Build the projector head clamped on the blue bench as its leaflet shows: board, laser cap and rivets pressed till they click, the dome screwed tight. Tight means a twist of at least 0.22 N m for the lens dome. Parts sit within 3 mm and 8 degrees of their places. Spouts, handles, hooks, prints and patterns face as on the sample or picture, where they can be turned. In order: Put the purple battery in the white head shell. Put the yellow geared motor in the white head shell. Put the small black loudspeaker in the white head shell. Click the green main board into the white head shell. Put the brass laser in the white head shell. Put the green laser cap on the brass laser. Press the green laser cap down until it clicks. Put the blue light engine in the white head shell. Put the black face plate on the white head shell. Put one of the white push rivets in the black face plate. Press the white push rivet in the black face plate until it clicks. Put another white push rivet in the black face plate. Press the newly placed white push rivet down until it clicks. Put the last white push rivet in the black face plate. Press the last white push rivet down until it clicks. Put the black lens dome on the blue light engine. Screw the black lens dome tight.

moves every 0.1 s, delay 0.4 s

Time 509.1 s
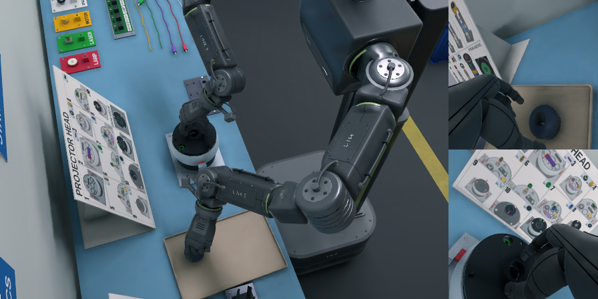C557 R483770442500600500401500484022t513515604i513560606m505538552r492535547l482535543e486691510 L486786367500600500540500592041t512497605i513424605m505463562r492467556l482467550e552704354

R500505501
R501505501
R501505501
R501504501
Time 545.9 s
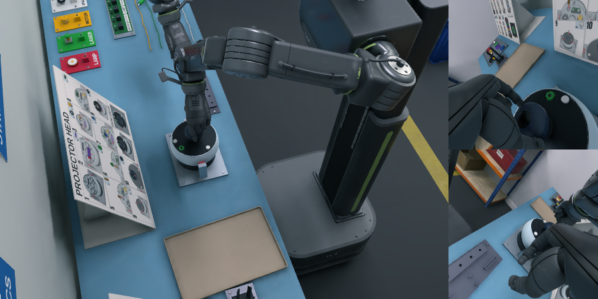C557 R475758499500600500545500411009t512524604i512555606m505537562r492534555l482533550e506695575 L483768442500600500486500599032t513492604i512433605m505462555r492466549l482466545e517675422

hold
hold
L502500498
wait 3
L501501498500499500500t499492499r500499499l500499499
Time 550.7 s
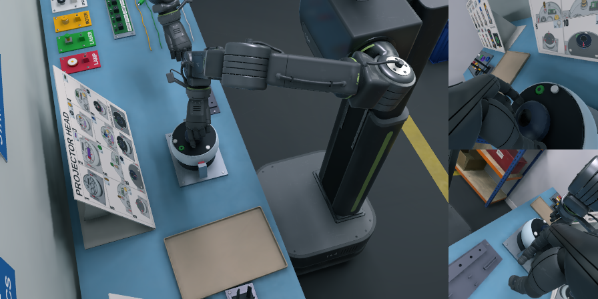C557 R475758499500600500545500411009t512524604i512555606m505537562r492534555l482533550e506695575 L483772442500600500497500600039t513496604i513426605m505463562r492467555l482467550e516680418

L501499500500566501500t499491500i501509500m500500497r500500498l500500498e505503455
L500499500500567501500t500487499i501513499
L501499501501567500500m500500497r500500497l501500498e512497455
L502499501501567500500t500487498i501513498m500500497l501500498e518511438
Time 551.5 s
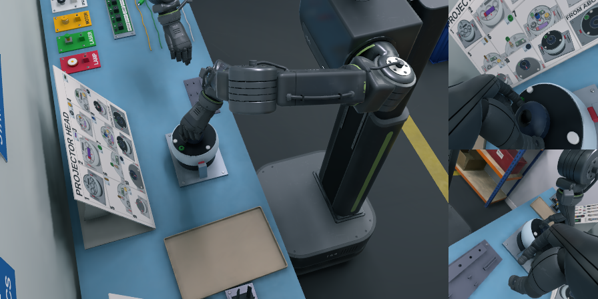C557 R475758499500600500545500411009t512524604i512555606m505537562r492534555l482533550e506695575 L483772442501600500585499553030t513490605i512432605m505463559r492467553l482467548e518678402

L502499500501563500500t500501500i501500500e514493482
L501498500501543501500t500502500i501499500
L500499500502517501500t500503500e503501496
L501500500501483500500t500503500i500499500
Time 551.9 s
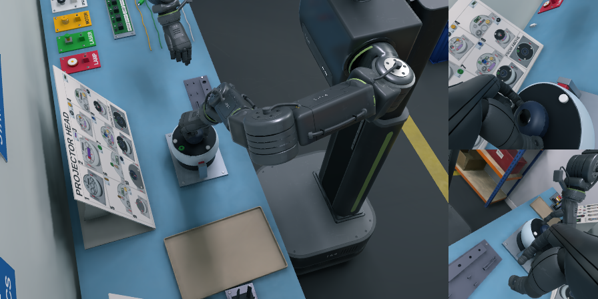C557 R475758499500600500545500411009t512524604i512555606m505537562r492534555l482533550e507695575 L483772442501600499596499473030t512489604i511431605m505463556r492467551l482467546e527685380

L501500499500457500500t500506500i500495500m500500501e503543490
L500499498500440500500t500505500m500500502r500500501l500500501
L499498498500434501500i500497500m500500503r500500502e484527519
L500499500500432501500i501500500m500500503l500500501e472507538
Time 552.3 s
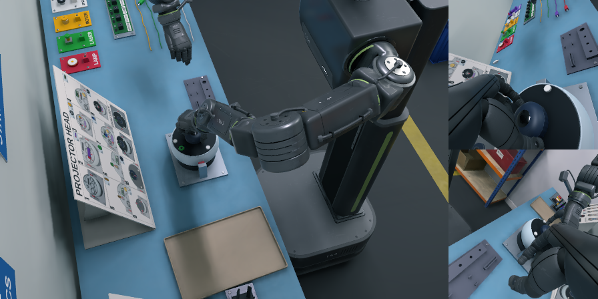C557 R475758499500600500545500411009t512524604i512555606m505537562r492534555l482533550e507695575 L483772442500600500575500434033t512492604i512429605m505463558r492467552l482467547e531683375

L501499501499432501500l500500501e466485556
L501499501499432501500m500500502r500500501l500500501e465466570
L501499500498432501500l500500501e470458580
L500497499498432501500e479460579
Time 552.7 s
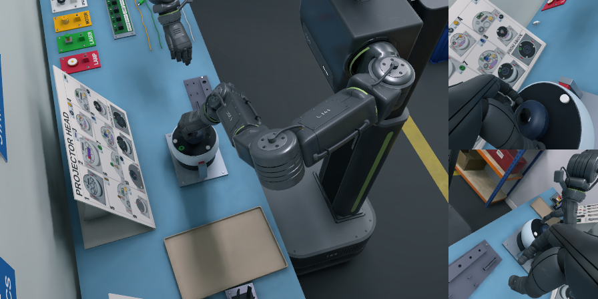C557 R475758499500600500545500411009t512524604i512555606m505537562r492534555l482533550e507695575 L483772442502600500600498497040t512497604i512424605m505463560r492467554l482467548e530697374

L500497498498432501500t500497500i500504500r500499501e487472573
L501497499498432501500t500495500i500506500e494481564
L501498500499435500500i500506500e497491554
L500497501500455500500t500496500i500506500e499496536
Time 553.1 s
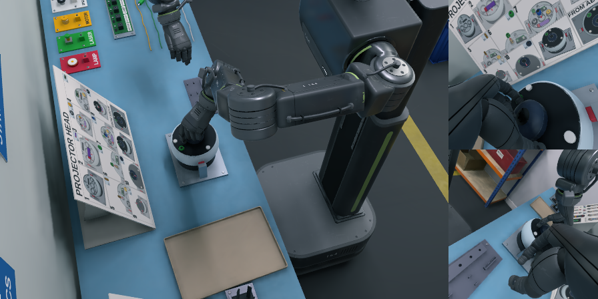C557 R475758499500600500545500411009t512524604i512555606m505537562r492534555l482533550e507695575 L483773442501600501570498572040t512497604i513425605m505463562r492467555l482467549e519688395

L500497501500477501500t500496500
Li500501500
Lt501498500i500503500
Lt501494500i500508500m500500498r500500499l500500499
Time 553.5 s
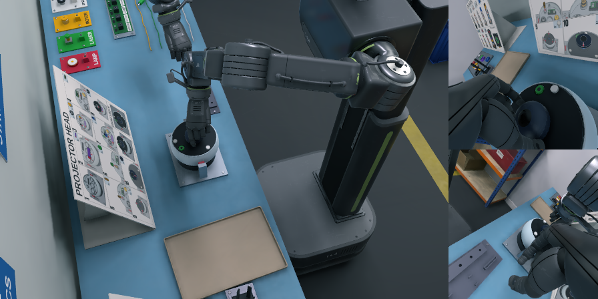C557 R475758499500600500545500411009t512524604i512555606m505537562r492534555l482533550e506695575 L483772442500600500497500600033t512493604i513431605m505463563r492466556l482467550e516680418

L501499499500504500500t501490499i500513499m500500497r500500497l500500498
L501500499500523499500t501489499i501513499l501500498e500501487
L501500499500544499500t501488499i501514498m500500497l501500498e500504472
L502500499500560500500m500500497r499500498l501500498e502508455
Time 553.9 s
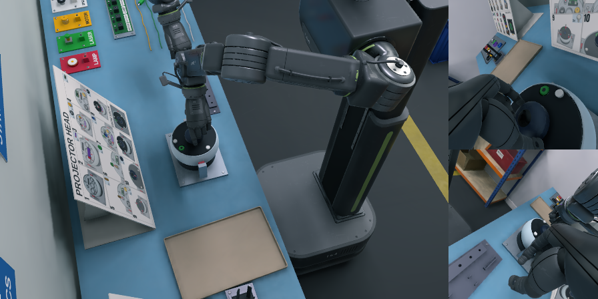C557 R475758499500600500545500411009t512524604i512555606m505537562r492534555l482533550e506695575 L483772442500600500485500599032t512492604i513430605m505463563r492466556l482467550e516679422

L501499500501565501500t499488499r499500498e505503454
L501499500501567501500m500500497r500500498l500500498
L502499501501567500500e512496454
L503499501500567500500m500500498r500500498l500500498e517512440
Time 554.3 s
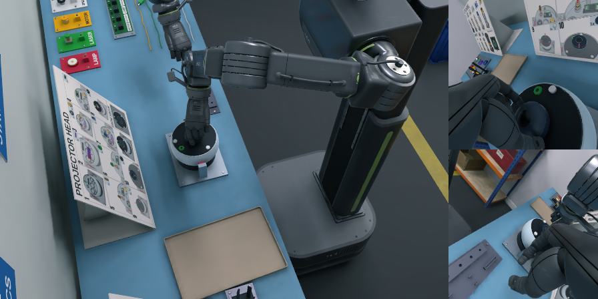C557 R475758499500600500545500411009t512524604i512555606m505537562r492534555l482533550e506695575 L483772442501600500519500598030t513491604i512432605m505463559r492466553l483467547e516679418

L503500500500567500500m500500498r500500498e524524429
L502499499501567501500e528523435
L502499499501567501500t501492499i502511499e529516446
L502500499501567500500t500497500i500504500e524505462
